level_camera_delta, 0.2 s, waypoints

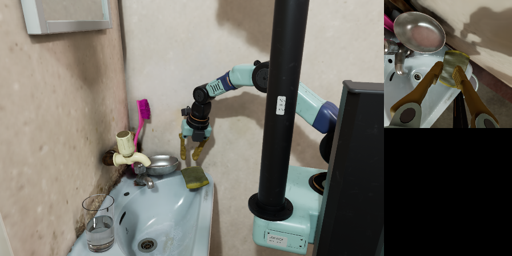R -13 412 823, -21 96 19, 96 17 21, 22. Camera 1351, 0 36 93, 100 1 0

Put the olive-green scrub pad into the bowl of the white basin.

R516502481497500497540
